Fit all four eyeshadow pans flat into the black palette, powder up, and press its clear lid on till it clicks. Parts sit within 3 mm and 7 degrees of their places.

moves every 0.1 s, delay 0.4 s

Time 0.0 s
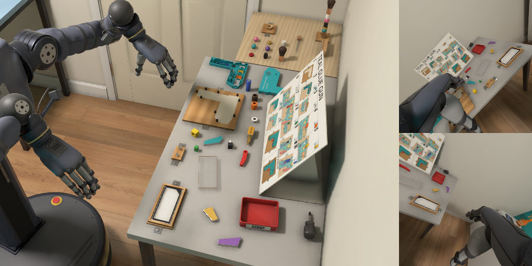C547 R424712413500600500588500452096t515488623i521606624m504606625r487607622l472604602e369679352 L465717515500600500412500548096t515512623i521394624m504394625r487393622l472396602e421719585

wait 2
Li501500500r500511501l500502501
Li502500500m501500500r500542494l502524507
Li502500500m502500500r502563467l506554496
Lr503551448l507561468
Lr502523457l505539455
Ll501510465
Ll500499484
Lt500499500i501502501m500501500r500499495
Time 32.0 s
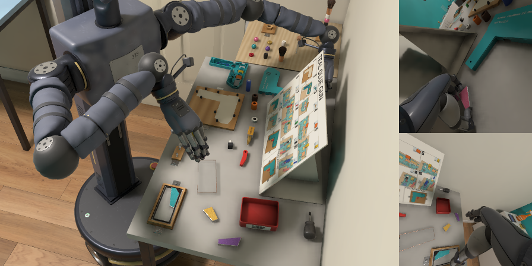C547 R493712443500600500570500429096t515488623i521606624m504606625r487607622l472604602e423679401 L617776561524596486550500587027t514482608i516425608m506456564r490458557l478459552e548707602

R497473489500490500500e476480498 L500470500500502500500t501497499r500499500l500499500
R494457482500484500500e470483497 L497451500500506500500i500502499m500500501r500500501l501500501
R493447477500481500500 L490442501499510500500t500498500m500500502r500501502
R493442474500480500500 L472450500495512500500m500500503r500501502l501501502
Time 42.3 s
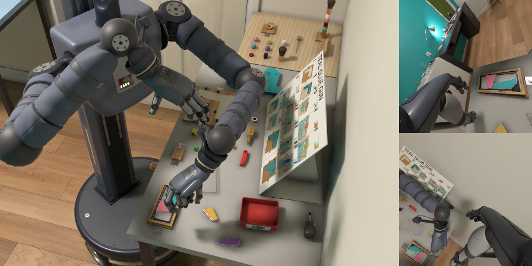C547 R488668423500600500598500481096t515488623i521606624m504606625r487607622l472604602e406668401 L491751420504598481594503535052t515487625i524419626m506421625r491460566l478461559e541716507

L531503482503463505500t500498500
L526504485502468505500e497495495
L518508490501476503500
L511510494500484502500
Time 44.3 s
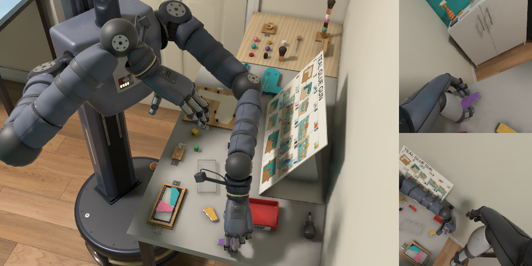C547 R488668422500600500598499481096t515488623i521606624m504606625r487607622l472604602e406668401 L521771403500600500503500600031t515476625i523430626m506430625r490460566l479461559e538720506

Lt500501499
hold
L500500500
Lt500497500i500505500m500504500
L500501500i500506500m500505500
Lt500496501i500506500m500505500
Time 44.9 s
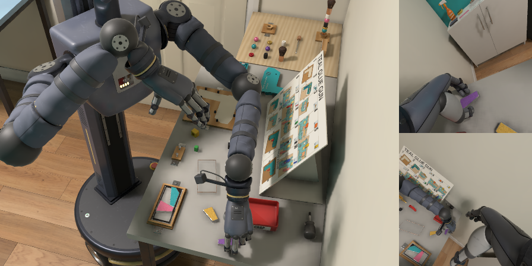C547 R488668422500600500598499481096t515488623i521606624m504606625r487607622l472604602e406668401 L522772403500600500503500600031t515476624i524430626m506430625r490460566l478461559e538721506

Lt500497501i500506500m500505500
Lt500496500i500507500m500505500
L500501500t500494500i500507500m500505500
Lt500496499i500502499m500501499
Lt501491498i499503498m500502498r500500498l501500499
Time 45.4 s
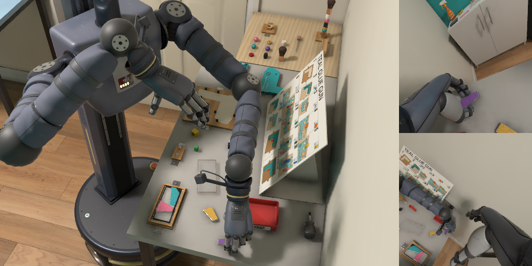C547 R488668422500600500598499481096t515488623i521606624m504606625r487607622l472604602e406668401 L522772403500600500503500600024t515474624i524435626m506434625r490460566l478461559e538721506

Lt501488497i499504498m500503498r500500497l501500497
hold
Li499506498m500505498r500500497l501500497
Lr500500497
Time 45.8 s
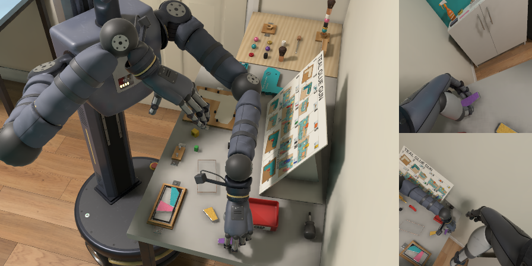C547 R488668423500600500598499481096t515488623i521606624m504606625r487607622l472604602e406668401 L522772403500600500503500600020t515473625i524439626m506438626r490460566l478461559e538721506

Lr500500497l501500498
L500498500t501490498i499505499m500504499r500500497l500500498
L500486500500502500500t501492498i500504499m500503499l500500498
L500469500500505500500t501494499i500503500m500502500r499499498l500499499e507483499
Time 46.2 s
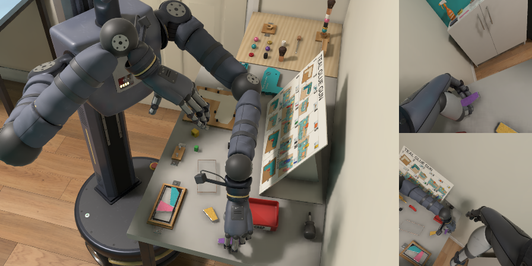C547 R488668423500600500598499481096t515488623i521606624m504606625r487607622l472604602e406668401 L522772403500600500503500600019t515472625i524439626m506437625r490460563l479461556e538721506

L495453504499513500500r499498500e511476501
L488448510500523500500t501495499i499503499l500499501
L473463522500533500500r500499502
L459483534500539500500t501496499m500502499l500500502
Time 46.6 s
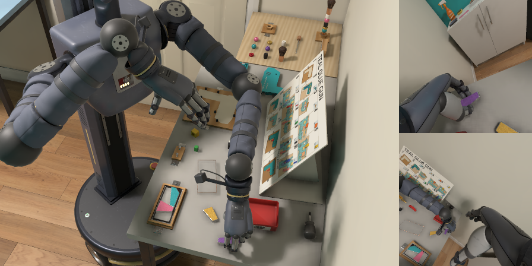C547 R488668422500600500598500481096t515488623i521606624m504606625r487607622l472604602e406668401 L522770403500600500504500600019t515472625i524439626m506437625r491460559l479461554e538720506

L452496540500542500500r500500502
L452499541501542501500i500502499l500501502
L452501540501542501500r500500502
L452501539501542500500e494505495
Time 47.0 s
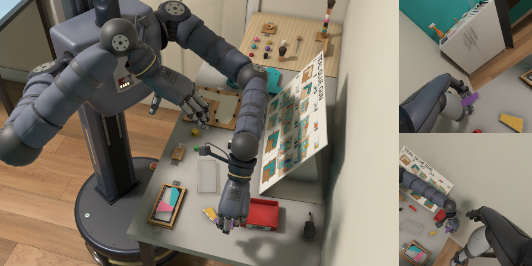C547 R488668423500600500598499481096t515488623i521606624m504606625r487607622l472604602e406668401 L516751408500600500535500594019t515472625i524439626m506437626r490459560l479460554e542712507

L452501539501542500500e491503490
L454504538501542501500e487506487
L463517531501539501500t500496499l501500501e484511487
L474529521501533501500
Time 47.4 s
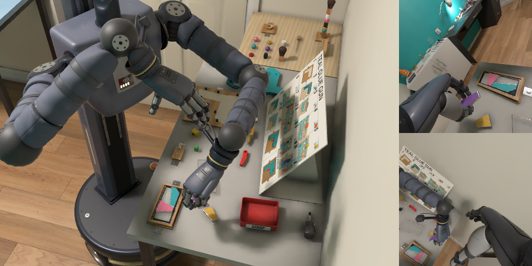C547 R488668423500600500598500481096t515488623i521606624m504606625r487607622l472604602e406668401 L496750425500600500582500557020t515473625i524439626m506437625r490459562l478460556e543716510

L486534511501521500500
L495531504500510500500
L500519501
hold
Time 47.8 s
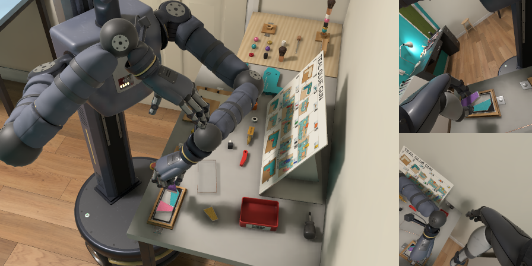C547 R488668423500600500598499481096t515488623i521606624m504606625r487607622l472604602e406668401 L478753440500600499600500500020t515473625i524439625m506437625r490459563l478461557e538718505

hold
hold
hold
L497500500499500490500
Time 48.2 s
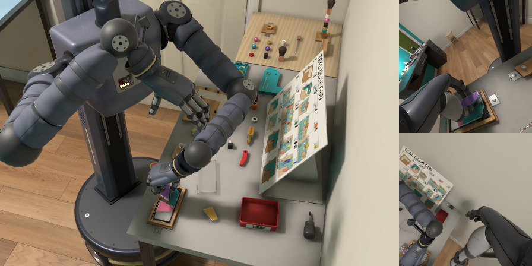C547 R488668422500600500598500481096t515488623i521606624m504606625r487607622l472604602e406668401 L475765443500600500598500480020t515473625i524439625m506437625r490459563l479461557e534724504

L494501501497500482500
L495501501498500486500
L498503500
L500505500t501496499r500501500
L501506500
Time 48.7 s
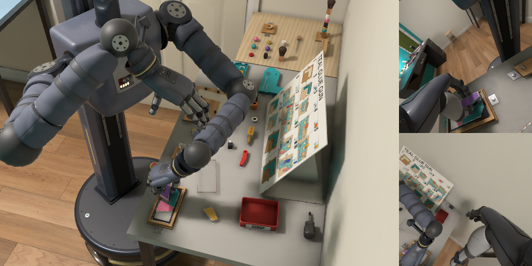C547 R488668422500600500598500481096t515488623i521606624m504606625r487607622l472604602e406668401 L475765443501600500598499481020t515473625i524439625m506437625r490459563l479461557e533723503

L500503497
L499501494
hold
L500501498
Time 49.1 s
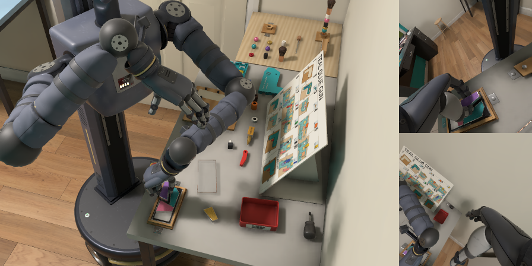C547 R488668422501600500598499481096t515488623i521606624m504606625r487607622l472604602e406668401 L474766443518598498596482481020t515473625i524439625m506437625r490459563l479461557e532720500

hold
hold
hold
Lt500497500i500502500
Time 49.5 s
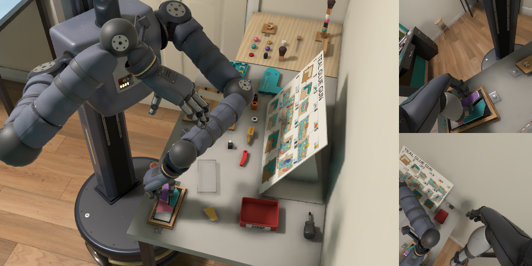C547 R488668422500600500598499481096t515488623i521606624m504606625r487607622l472604602e406668401 L473768441517598498597482481020t515473625i524439625m506437625r490460563l479461557e531721499

Lt500499500i500501500m500501500
Lt500501500i500499500m500499500
Lt500502500i500498500m500498500
Lt500503500i500496500m500496500
Lt500504500i500496500m500496500
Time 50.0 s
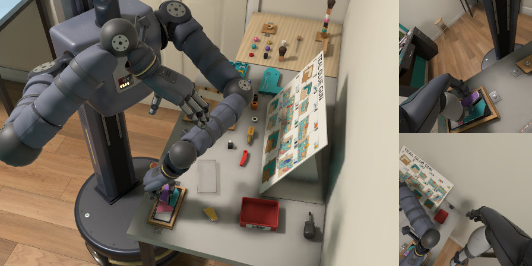C547 R488668422500600500598499481096t515488623i521606624m504606625r487607622l472604602e406668401 L473768441517598498597482481020t515473625i524439626m506437625r490460563l479461557e531721499

Lt500501500i500495500m500496500r500500501l500500501
Lt500499500m500498500r500500502
L501500500i499498500l500500502
L503500500r500500502
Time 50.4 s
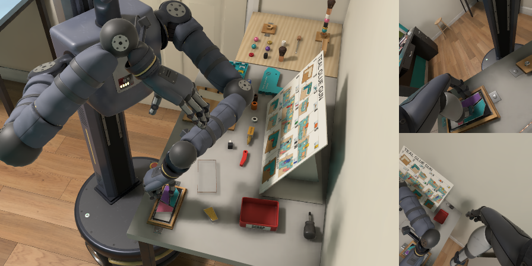C547 R488668422500600500598499481096t515488623i521606624m504606625r487607622l472604602e406668401 L473768441517598498597483481024t515475625i524437626m506435625r490460563l479461557e531721499

L506499500
L506499499
L505499499
hold
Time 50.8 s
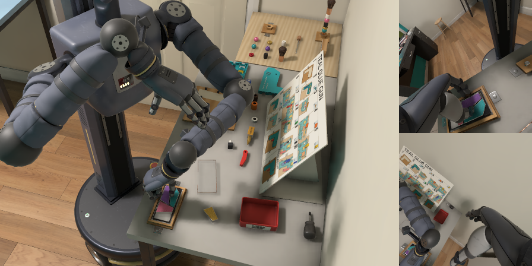C547 R488668422500600500598500481096t515488623i521606624m504606625r487607622l472604602e406668401 L474768441517598498597482481029t515476625i524432626m506431626r490460565l479461558e531721499

hold
L497500501
L494499501
L495494501
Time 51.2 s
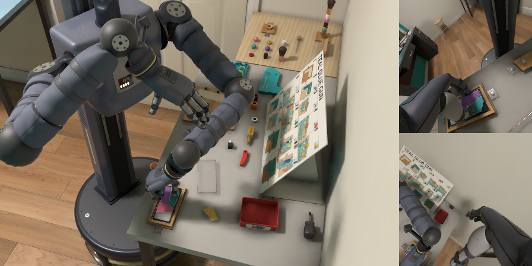C547 R488668422500600500598500481096t515488623i521606624m504606625r487607622l472604602e406668401 L476768441517598498597483481029t515475625i523432626m506431626r490460566l479461560e532720500

L498487499
L499480491
L500477484e495478487
L500483487e497480490
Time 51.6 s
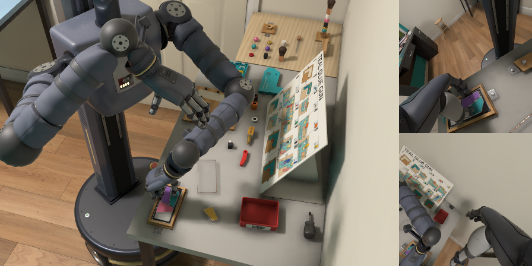C547 R488668422500600500598500481096t515488623i521606624m504606625r487607622l472604602e406668401 L475767441517598498597483481029t515475625i523432626m506431626r490460566l479461560e531721500

hold
hold
L501500500
hold
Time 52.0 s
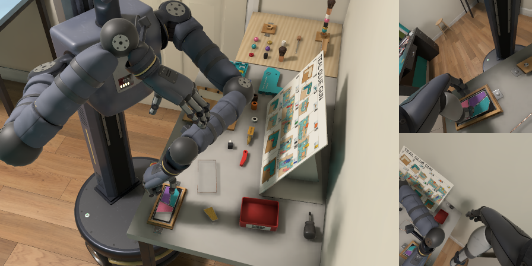C547 R489668423500600500598500481096t515488623i521606624m504606625r487607622l472604602e406668401 L474761439517598497597483481029t515475625i523432626m506431626r490460566l479461560e530715496

hold
hold
hold
hold
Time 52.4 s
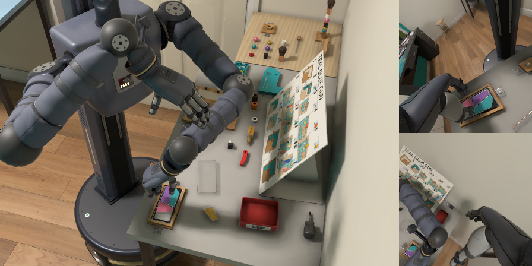C547 R488668423500600500598500481096t515488623i521606624m504606625r487607622l472604602e406668401 L474758436517598498597483481029t515475625i523432626m506431626r490460566l479461560e530713495

Rr500499500
Ri501500500m501500500r500480501l501492504
Ri502500500m502500500r501448487l503463506
Ri502500500r502438457l507439486
Rr502459447l506447460
Rr502486461l505474456
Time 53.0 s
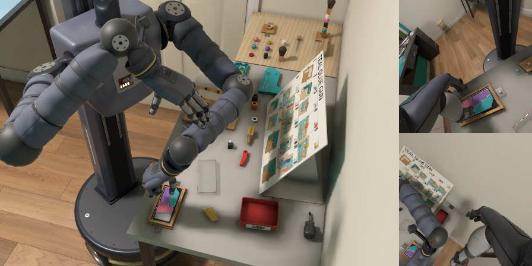C547 R488668423500600500598500481096t515488623i521606624m504606625r487607622l472604602e406668401 L474758436517598498597483481029t515475625i523432626m506431626r490460566l479461560e530713495

Rr501498487l501496474
Rr500500498l500500492
R500501501500501500500t500504501i500493501m500496500r500500497l500500495 L500498500500499500500
R501506504500509500500t500512501i500485501m500488500 L502487501500495500500
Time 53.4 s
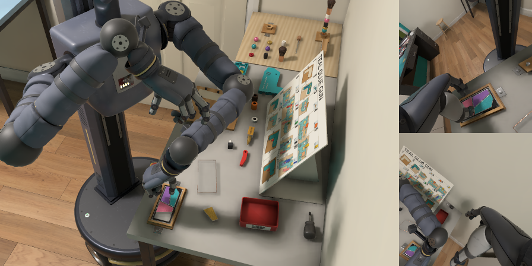C547 R488668422500600500598500481096t515488623i523606624m506606625r489541583l478543589e406668401 L474758436517598498597483481029t515475625i523432626m506431626r490460566l479461560e530713495

R502512508500518500500i501486501m500488500 L506476503500489501500
R503518513500528501500t500513500i501489500m500488500 L520476511499477502500
R504523516500535501500t500511500i500496500m500489500e510484507 L535483518499466503500
R506525518500539500500t500506500i500496500m500495500e509471513 L545488523499461504500
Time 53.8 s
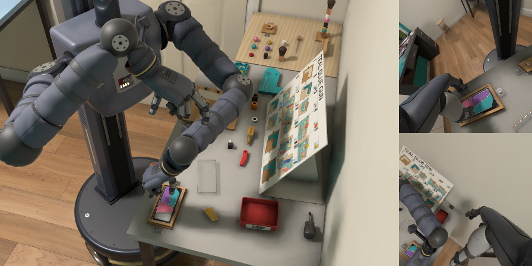C547 R488668423500600500598499480096t515489623i523604625m506605625r490540569l479538563e406668401 L474758436517598498597483481029t515475625i523432626m506431626r490460566l479461560e530713495

R506526518500540500500t500504500m501495500e509459520 L547491525499460504500
R504526516500540500500t500504500i500498500m500499500r500501499l500501499e513452528 L548491526499460503500
R504527514500540500500t500501500m500498500r500501500e518452534 L548491527499460503500
R505528512500541500500t500504500i500498500m500498500r500500499e525457538 L549491527498460503500
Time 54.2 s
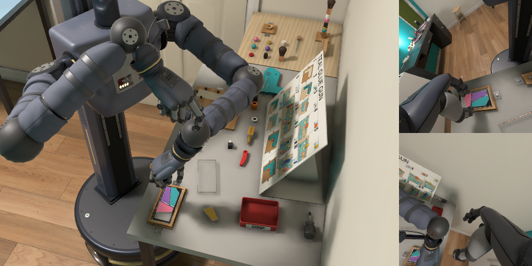C547 R489675427500600500584500445069t515505624i524588626m506590625r490540566l479539560e408664402 L482749440515599502598485513029t515475625i523432626m506431626r490460566l479461560e540711505

R506529511500541500500t500499500i500499500m500499500r500500501e531465539 L550492527497460503500
R506530509500541500500e534473540 L548492525497460502500
R506530507500540500500e537485534 L544492524497460501500
R506531505500540500500e540500523 L540493522497462500500
